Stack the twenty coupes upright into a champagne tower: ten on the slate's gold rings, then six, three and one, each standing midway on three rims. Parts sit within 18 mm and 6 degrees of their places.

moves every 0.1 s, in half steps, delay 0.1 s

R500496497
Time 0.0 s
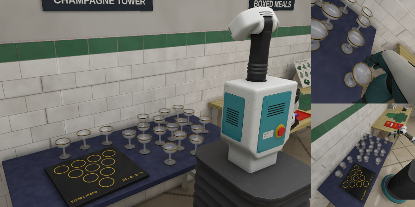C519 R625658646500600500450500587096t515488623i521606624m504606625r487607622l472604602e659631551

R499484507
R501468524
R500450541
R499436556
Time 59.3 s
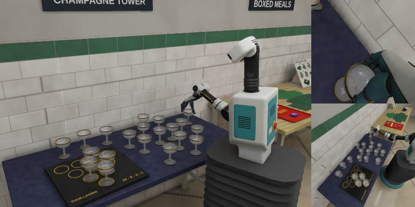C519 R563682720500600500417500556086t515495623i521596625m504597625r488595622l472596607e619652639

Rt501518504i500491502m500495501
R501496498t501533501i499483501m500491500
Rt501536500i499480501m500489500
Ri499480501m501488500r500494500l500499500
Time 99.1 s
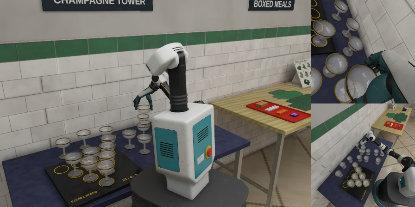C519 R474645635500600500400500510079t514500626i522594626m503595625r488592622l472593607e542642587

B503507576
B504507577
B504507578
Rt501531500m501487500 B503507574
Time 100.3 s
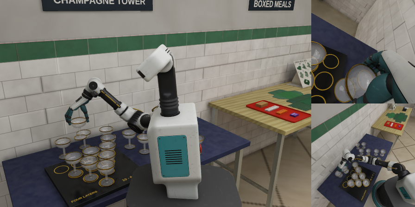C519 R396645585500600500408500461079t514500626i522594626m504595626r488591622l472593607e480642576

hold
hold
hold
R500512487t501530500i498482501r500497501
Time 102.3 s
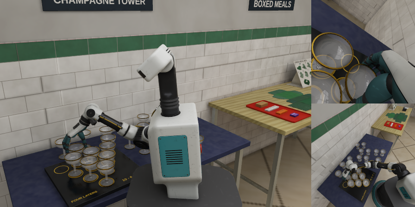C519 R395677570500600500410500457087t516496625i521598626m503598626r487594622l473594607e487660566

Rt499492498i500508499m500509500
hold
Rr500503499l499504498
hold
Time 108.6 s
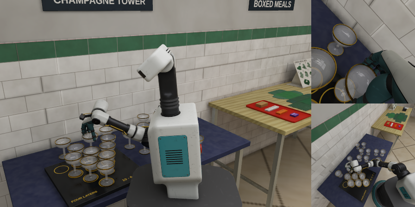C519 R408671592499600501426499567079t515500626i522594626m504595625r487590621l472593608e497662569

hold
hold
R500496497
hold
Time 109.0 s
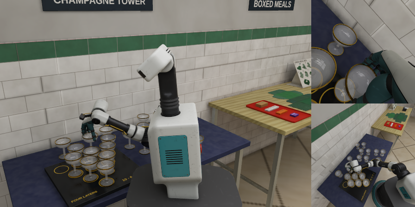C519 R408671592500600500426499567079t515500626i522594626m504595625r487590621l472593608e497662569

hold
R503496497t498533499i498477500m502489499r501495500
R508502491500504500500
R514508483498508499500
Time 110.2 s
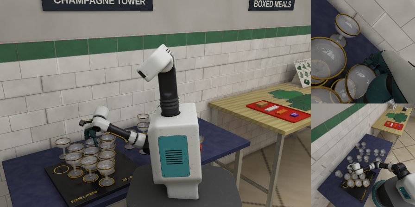C519 R412677587500600500433500574080t514499626i522594626m505595625r487591621l472593608e499668563

Rt499497500i500503500m500503500r500503500l500503499
Rt500496499i500505500m500505500r500505500l500505498
Rt501494499i499508500m500512500r500514500l501508496
Rt502493498m500509500r500511500l500508496
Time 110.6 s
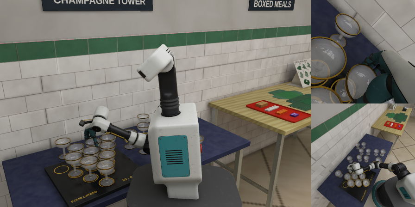C519 R412678587500600500433500574091t513495625i522600625m504601626r487597622l472597606e499668563

Ri499506499l500508496
Ri500503499r500504500
hold
Rt500499500
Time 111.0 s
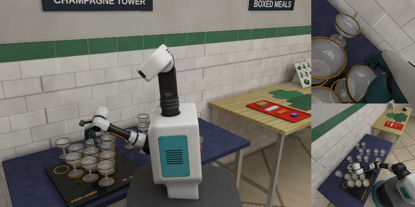C519 R412678587500600500433500574096t515489623i521605624m504607625r487607622l472604603e499668563

Rt500499500
hold
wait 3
R503480497
R500462497
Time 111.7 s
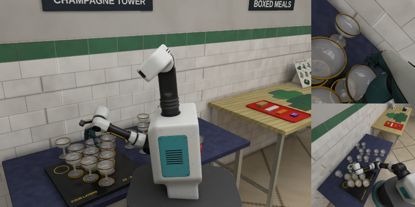C519 R412676587500600500433500574096t515488623i521606624m504607625r487607622l472604602e499668563

R484446500502498501500
R464444507502492501500
R433460513500484500500
R407480520500480500500
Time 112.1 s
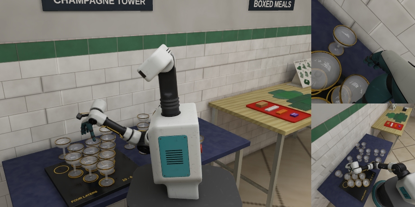C519 R404667588500600500429500570096t515488623i521606624m504607625r487607622l472604602e486665561

R394494523500478500500
R396502521502476501500
R405508519502478501500
R417512518502482501500
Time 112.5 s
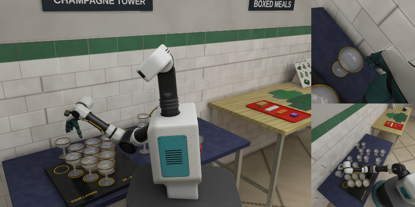C519 R382667593501600499418501557096t515488623i521606624m504607625r487607622l472604602e467657553

R435514514502486501500
R451514510502488501500
R476508504
hold
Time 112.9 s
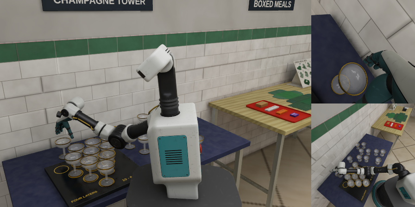C519 R371671596501600499413501550096t515488623i521606624m504607625r487607622l472604602e458650550

hold
R503496500502500501500
hold
R498500499
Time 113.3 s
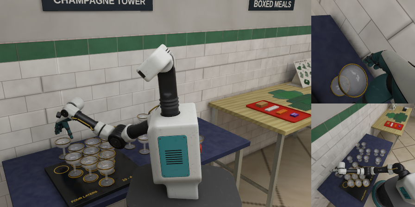C519 R371671596500600500413500550096t515488623i521606624m504607625r487607622l472604602e458650550

R486510502
R475522506
R478534505
R489540501
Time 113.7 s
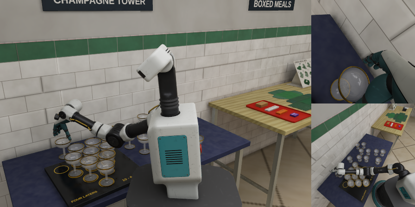C519 R366676598500600500413500550096t515488623i521606624m504607625r487607622l472604602e455648548

R498534499
R504522498t500505502i500492502m500494500r501494500l500495503
R504510498t500512501i500490501m500488500r501488500l500491505
R503502497m500488500r500489500l500491505
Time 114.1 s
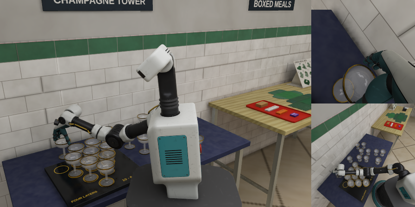C519 R366682598500600500413500550092t515493624i521599626m504601625r488601622l472600605e456649547

Rt500505500i500495500m500495500r500496500l500496502
Rt500498500i500499500m500495500r500496500l500497501
Rt500513502i500492501m500497500r500495500l500498501
Rt501528501i499486502m500494500
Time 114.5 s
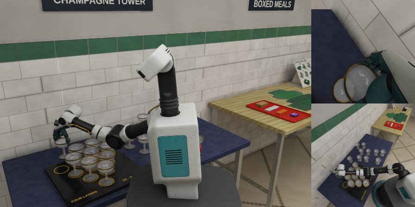C519 R366682598500600500413500550083t515497625i521595625m504594625r488594622l472593608e456649547

Rt501538498i499482501m500493500r500497500
Ri499481501m500490500
Rt501535497i499478500m500488499r500495500
Rt501533497
Ri499479500
Rt501532498m501489500
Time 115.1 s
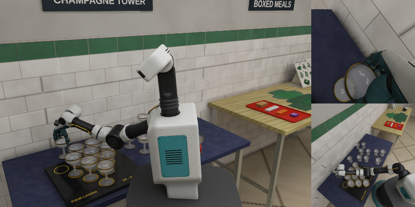C519 R366682598500600500414500550078t515501625i521594625m504595625r487590622l472592608e456649547

Rt501531499i499482501m501491500r501496500
Rt500529499i499483501
Rt500527499i499484501
hold
R504488498
R503474500
R501454498
R501438498500504500500
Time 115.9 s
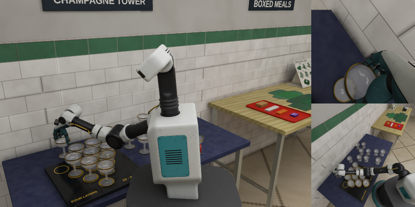C519 R366679598500600500414500550079t515501625i521594626m504595625r487590622l472592608e455648548

R496436502502512501500
R491448505500524500500
R487466507500532500500t500526500m500492500
R485474509500534500500
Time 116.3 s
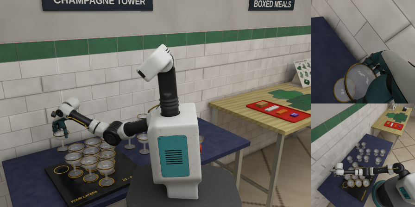C519 R364668599500600500420500561079t515501625i521594626m504595625r487590622l472592608e450641546

R487482507500532500500
R489484507502528501500t499527499
R495488503502518501500t499529499m501491500
hold
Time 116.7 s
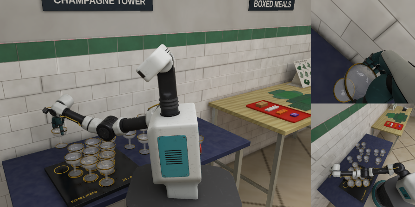C519 R361666601500600500436500577079t515501625i521594626m504595625r487590622l472592608e446634543

R501494498500502500500
R503496497
hold
B500504500
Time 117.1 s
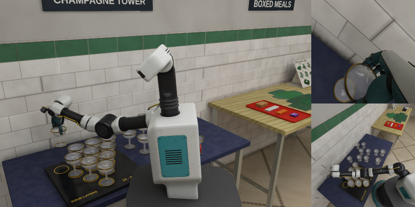C519 R361665601500600500437500578079t514501625i521594626m504595625r487590622l472592608e445633543

B500514499
B500528499
B499541498
Rt501529499i499483501 B499552497
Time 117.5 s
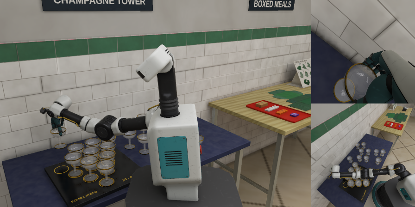C519 R361666595500600499437500578079t514501625i521594626m504595625r487590622l472592608e445634532

B499559497
B500559497
B500556497
B499549497
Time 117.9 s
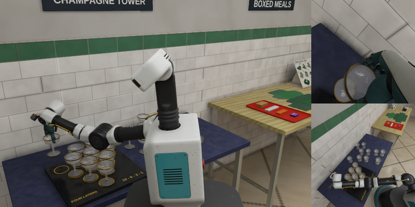C519 R360665569500600500438500578079t515501625i521594626m504595625r487590622l472592608e443633508

B499539498
B500524499
B500509500
hold
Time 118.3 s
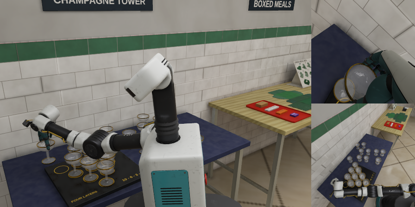C519 R360665556500600501438499579079t515501625i521594626m504595625r487590622l472592608e443633497

hold
hold
hold
hold
